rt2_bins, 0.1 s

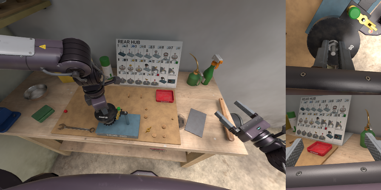R 414 -334 214, 86 51 0, 51 -86 0, 110. L 391 198 180, 0 1 -100, -88 -48 0, 16. Base. Camera 130 4 623, 63 5 -78, 8 -100 0

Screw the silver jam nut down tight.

0 128 128 128 128 128 128 0 128 128 128 128 128 93 255 128 128 128
